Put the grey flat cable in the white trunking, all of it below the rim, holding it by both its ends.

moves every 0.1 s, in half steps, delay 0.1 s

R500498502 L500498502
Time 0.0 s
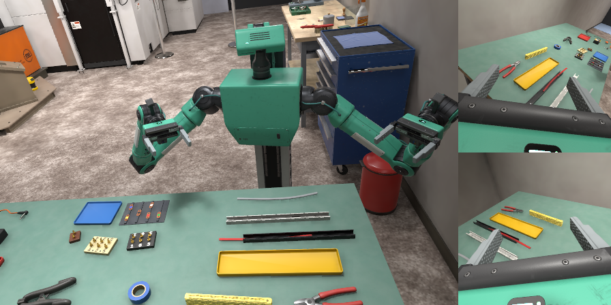C533 R441641477547520414414489450110e380705565 L601640444417523449447497585110e654707520

R500494502 L500494502
R498486502e500488500 L498486502e500488500
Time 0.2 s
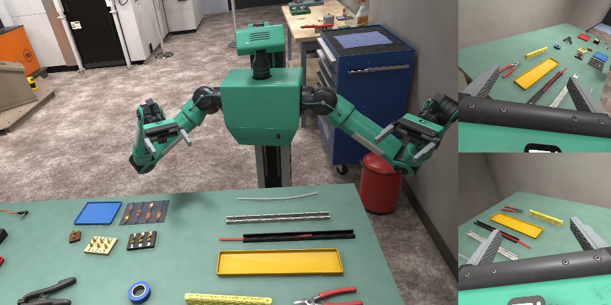C533 R441640477547520414414489450110e380705565 L601640444417523449447496585110e654707520

R498474504e502476502 L498474504e498476500
R498462504e502464502 L500462504e498464500
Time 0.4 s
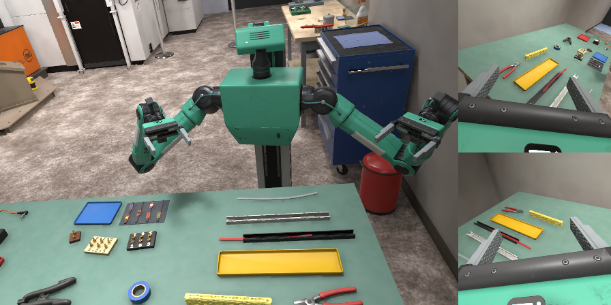C533 R441638477547520414414489450110e380702565 L601637444417523449447496585110e654704520

R500454504e500456498 L500452504e502454498
R500444502e498450492 L500444502e506446496
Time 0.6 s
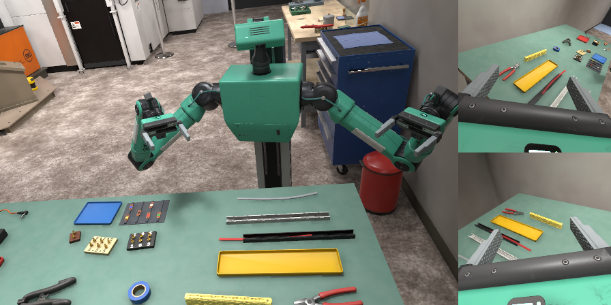C533 R441633477547520414414489450110e380697565 L601632444417523449447496585110e654699520

R500448502e500452494 L500448502e504450496
R500452502e500456496 L500450502e502454498
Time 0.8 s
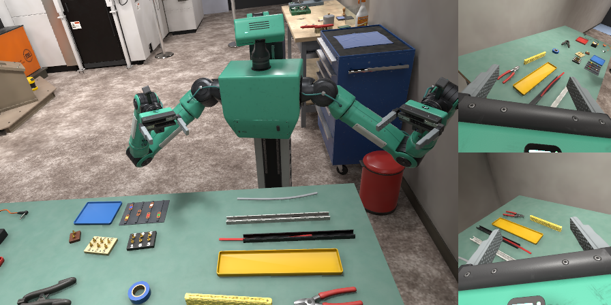C533 R441627477547520414414489450110e380692564 L601627444417523449447496585110e655694519

R500460502e502462502 L498458502e498460500
R498454504e502458500 L498454502e500456498
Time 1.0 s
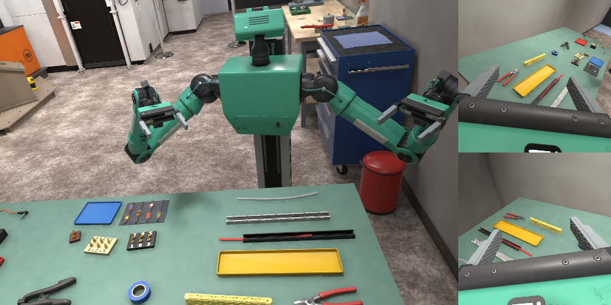C533 R441622477547520414414489450110e380687564 L601622444417523449447496585110e655689519

R498456504e500458500 L500454504e500458498
R500458502e500460500 L500456504e500460500
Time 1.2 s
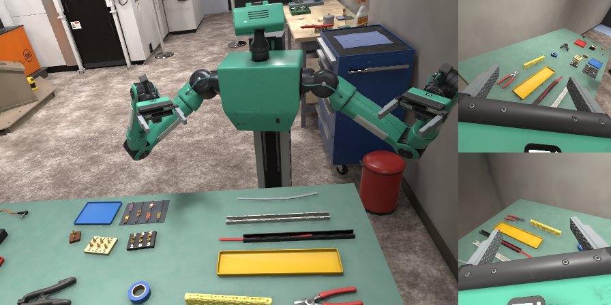C533 R441618477547520414414489450110e380682564 L601617444417523449447496585110e654684519

R500460502e502462500 L500458502e498460500
R500456504e502460500 L498456502e500458500
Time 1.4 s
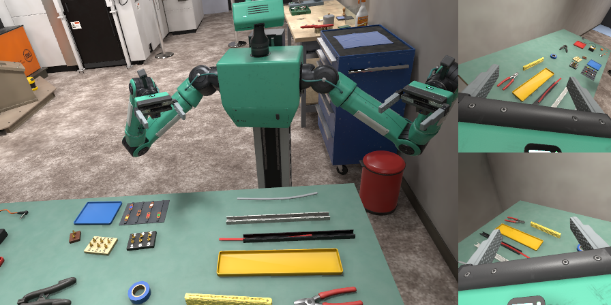C533 R441613477547520414414489450110e380678564 L601613444417523449447496585110e654680519

R498454504e500456500 L498454504e500456500
R498456502e500456500 L500456504e500456500
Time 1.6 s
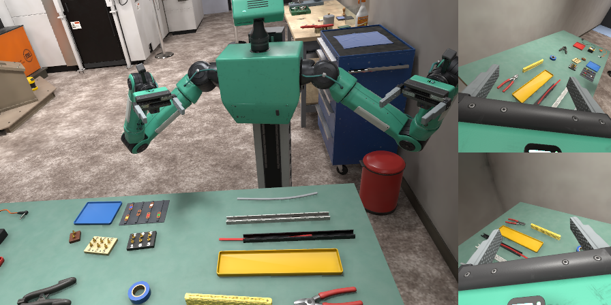C533 R441609477547520414414489450110e380673564 L601608444417523449447496585110e654675519

R500458502e502460500 L500458502e500458500
R500456502e502460500 L498456502e500458498
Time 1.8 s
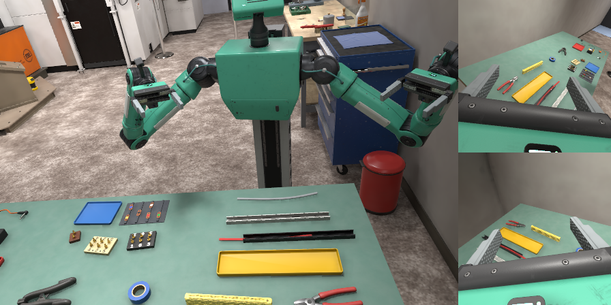C533 R441604477547520414414489450110e380669564 L601604444417523449447496585110e654671519

R500460504e502462502 L498460502e498460500
R498470504e504470508 L500470504e494470504
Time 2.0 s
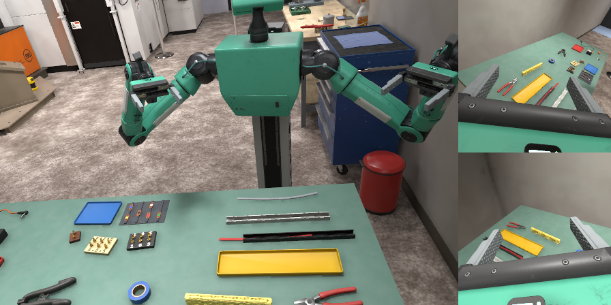C533 R441600477547520414414489450110e380664564 L601599444417523449447496585110e654667519

R498484504e504484506 L500482504
Re502496502
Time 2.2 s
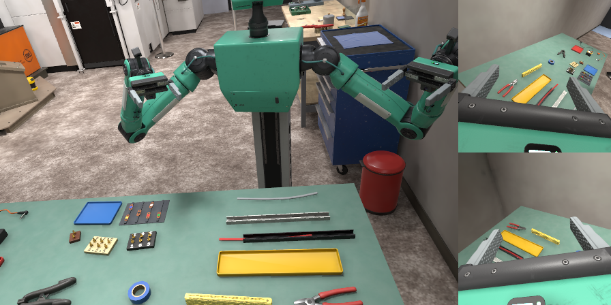C533 R441598477547520414414489450110e380662565 L601598444417523449447497585110e654665520

hold
R500496500
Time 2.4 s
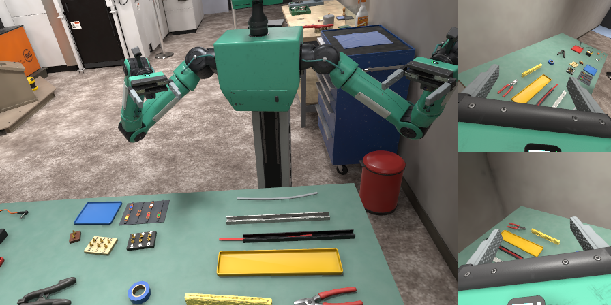C533 R441598477547520414414489450110e380663565 L601598444417523449447496585110e654665520

R500496502
hold
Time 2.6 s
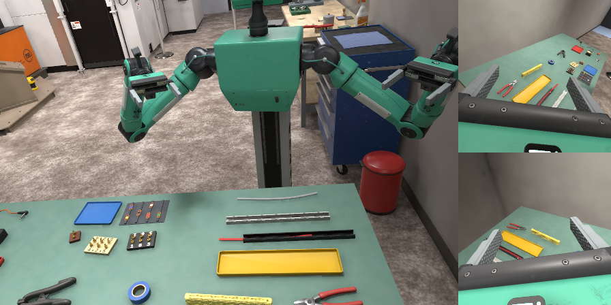C533 R441598477547520414414489450110e380662565 L601598444417523449447496585110e654665520

R508508508502496502494 L496510506498504500494
R524530512504490504500 L488532508496514502500
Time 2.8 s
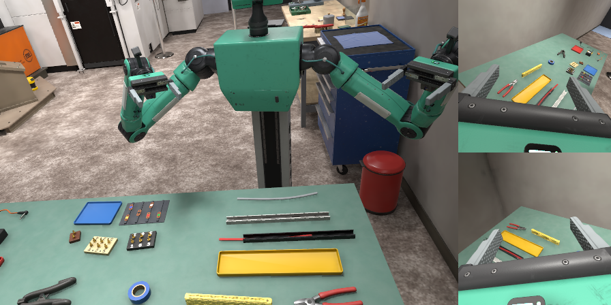C533 R442599478548521415415489449104e380662565 L600599444416523450448497585104e653665520

R540552513508486508490 L478560514494522502490
R554572517510480512500 L468584520494528498500
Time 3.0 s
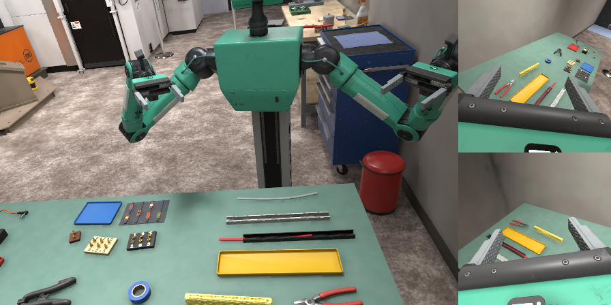C533 R446604479551525418418488445094e381664566 L598605445412521456455498589094e650671521

R560580521512476514490 L462598526494526494490
R560584523514476514500 L458602533494524492500
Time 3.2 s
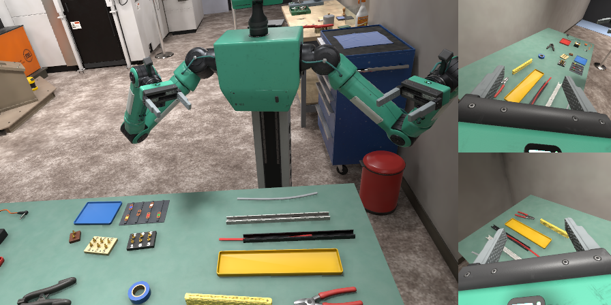C533 R453613480557531424423486437084e382666568 L594616448409522465464501593084e646677525

R558586523514476514490 L455600539496520490490e465554538
R558590523514476514500 L453598541498516488500e469548542
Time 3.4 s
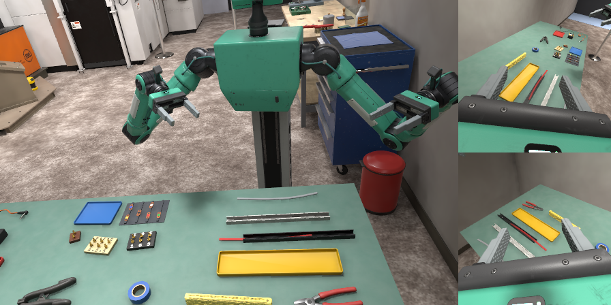C533 R459623483562538431430486430074e383669569 L590627452407524471471504596074e642683529

R554588521514476512490 L453594541500514486490e477538548
R554588521512476512500 L451596545500512482500e483530552
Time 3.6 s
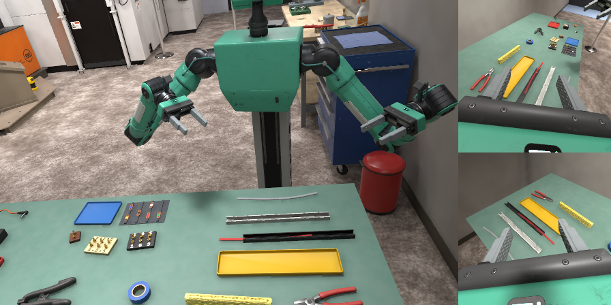C533 R465632485565544439437487423064e385671570 L585637456407529476477506597064e639688535

R550590519512476514489 L451592547502508480490e485526554
R548592519514476514500 L449592549504506480500
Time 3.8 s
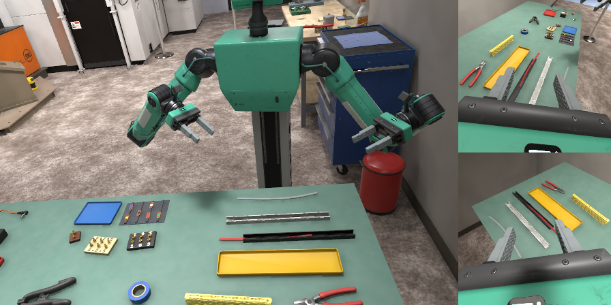C533 R471642486568550446445487418053e386673570 L579647460409535479480507598054e637691541

R546592517514476514491 L449590553504506478490
R542594515512476512500 L449588555506504478500
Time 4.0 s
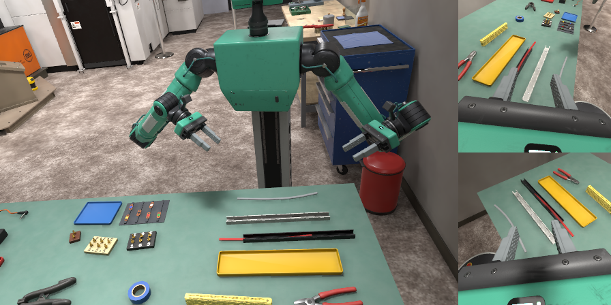C533 R476652488570556455453489413044e388675570 L574658466411542481483507598044e636693548

R540594515512478512500 L451584557508502476500
R538596515514478514500 L449584559508500474500
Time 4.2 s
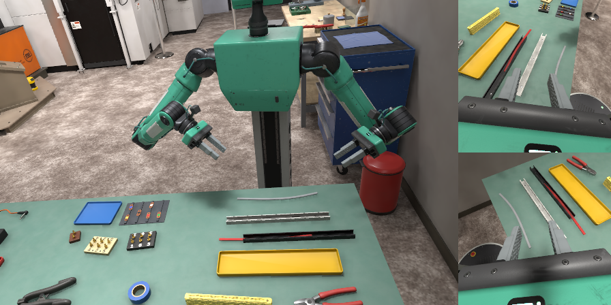C533 R480663489571560464461492408044e390678570 L568667471415550483484506599044e636694554

R534596514514476514500 L451584563510500470500e499506544
R528596514512476514500 L455584567512498468500e499504538
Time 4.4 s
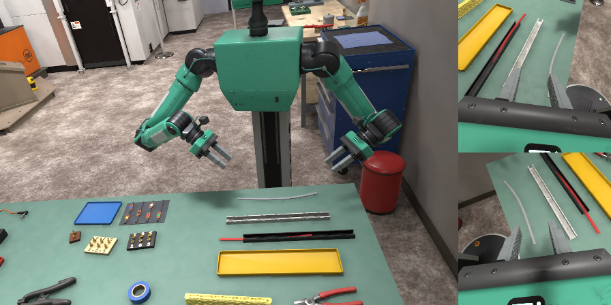C533 R484673491570566474469495405044e393679568 L563676478421560485484505599044e636694559

R522588512512480512500 L463572560512498470500e502500530
R516572508510484510500 L473554550510498476500
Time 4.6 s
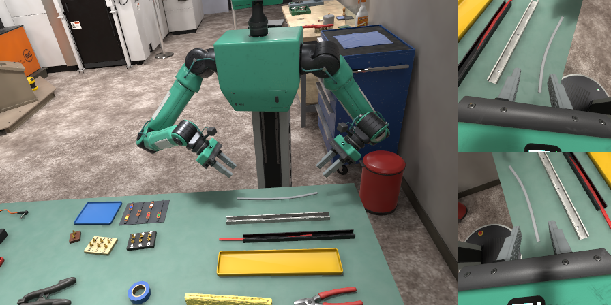C533 R487683492569570482477498403044e395681567 L559685485429569487484502599044e636694563

R510544506506490506500 L484532532508498484500
R504518504 L494514516
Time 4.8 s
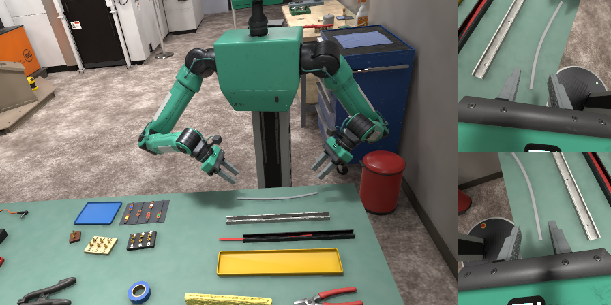C533 R488689492568572487481500402044e396682567 L557689488434574488483501599044e636694564

hold
hold
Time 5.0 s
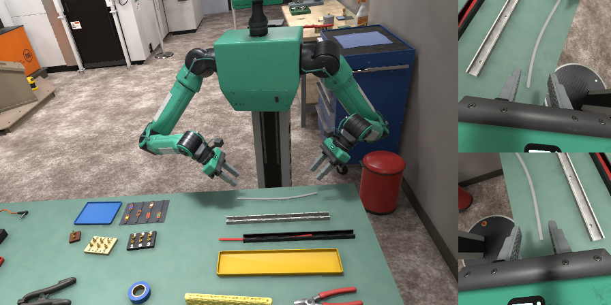C533 R488689492568572487482500402044e396682567 L557689489434574488483500598044e636694564

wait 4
R498496502 L500498504
hold
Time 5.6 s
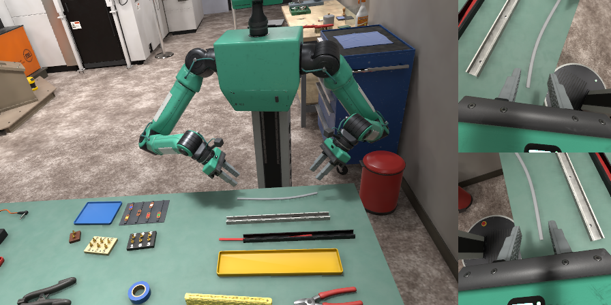C533 R488689492568572487481500402044e396682567 L557689489434574488483500599044e636694564

R500498502
R500500502500498500500
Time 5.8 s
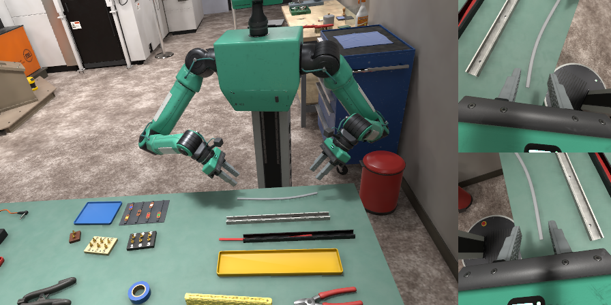C533 R488689492568572487481500402044e396682567 L557689489434574488483500599044e636694564

R502504502500498500480 L498502500500500500480
R510524498500498504500 L492524496500498496500
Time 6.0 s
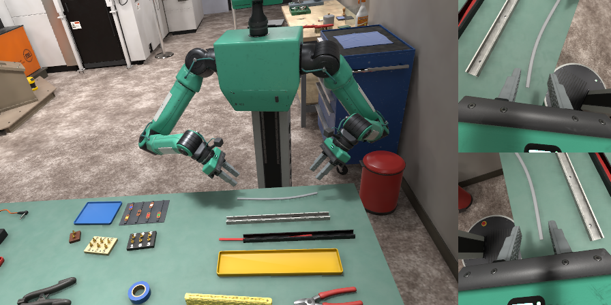C533 R488689492568572488482500402043e396682567 L557689489434574488483500599044e636694564

R518548494500498506500e524520496 L486550492500498494500
R518564492502498506500 L488564492502498494500
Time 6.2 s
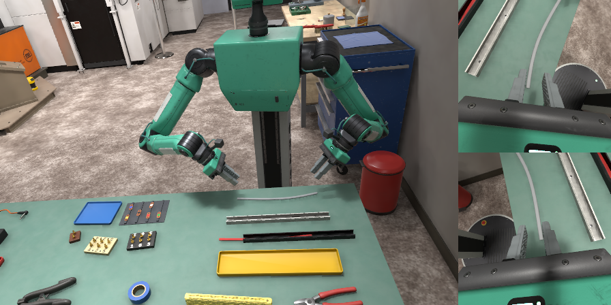C533 R489693491567574488483500401024e399684566 L555693488435575488482500598024e635695565

R512566496502498506500 L492564494502498494500
R506556498 L494554498
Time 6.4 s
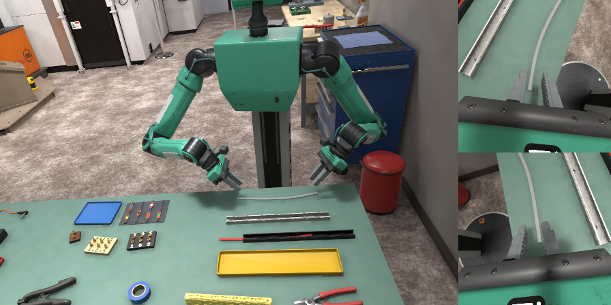C533 R491700490565575489484500401024e401686566 L554700487437577488482500598024e634695566

R502542502 L498542502e488506516
R500526502 L500524502e490504512
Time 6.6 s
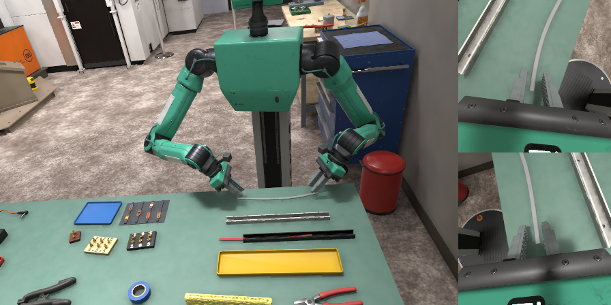C533 R492706490565576490484500401024e401687567 L554706487438577488481500598024e633696568

R498514502 L500512502
R500506502 L500504502
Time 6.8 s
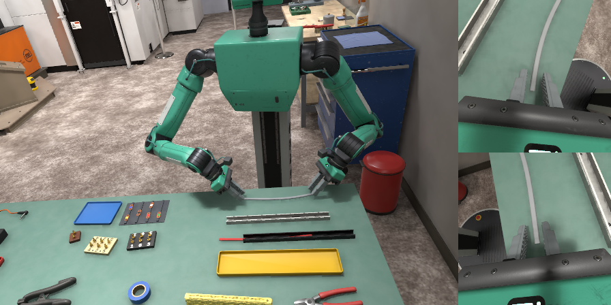C533 R492708490565576490484500401024e402687568 L554708487438577488481500598024e633696569

hold
R500498502
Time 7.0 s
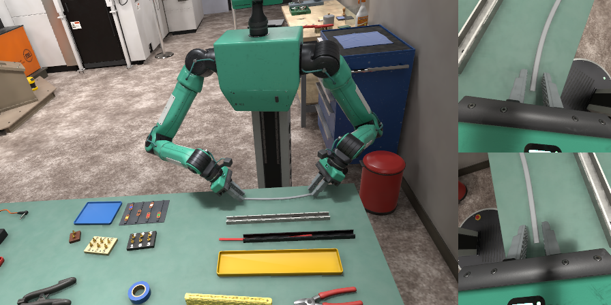C533 R492709490565576490484500401024e402687568 L554709487438578488481500598024e633696570

hold
hold
R500500502 L500500500
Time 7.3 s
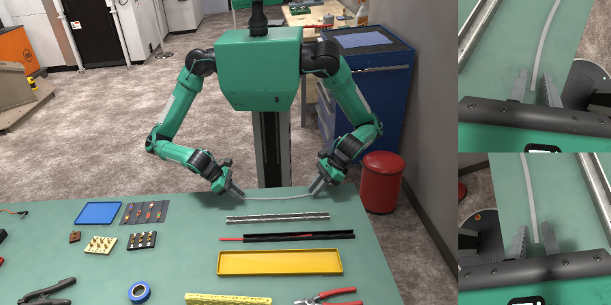C533 R492709490565576490484500401024e402687568 L554709487438578488481500598024e633696570

R500502502500500500476 L500504500500500498476
R500502502
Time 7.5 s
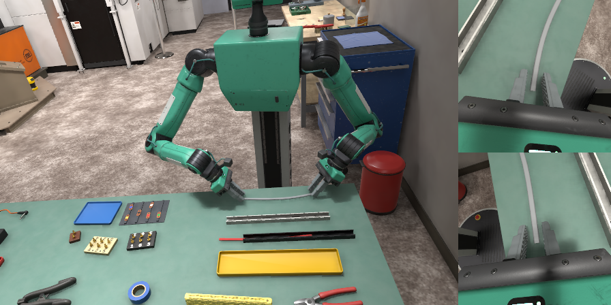C533 R492709490565576490484500401012e402687568 L554709487438578488481500598014e633696569

L500500502500500500500
hold
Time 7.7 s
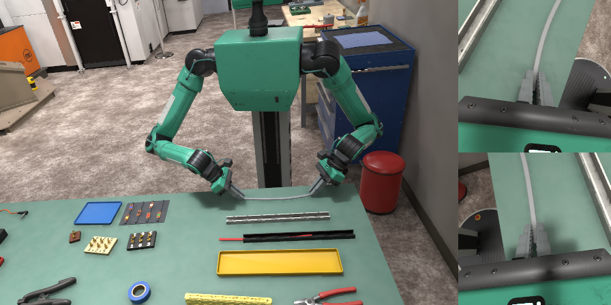C533 R492709490565576490484500401007e402687568 L554709487438578488481500598007e633696569

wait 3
R500500502
hold
R500502502
hold
hold
R500480500500500504500 L500478498500500498500
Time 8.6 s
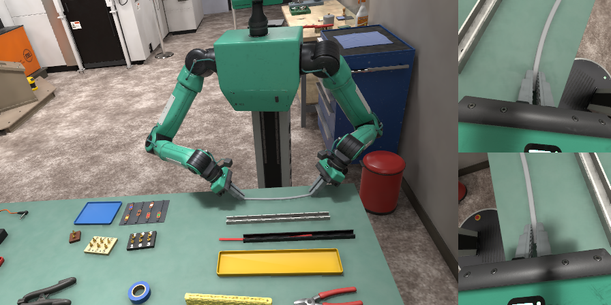C533 R492709490565575489484500401007e402687569 L554709487438578488481500598007e633696569

R500460492500500506500 L498458490500500494500
R498446474500498510500 L496446470502504490500
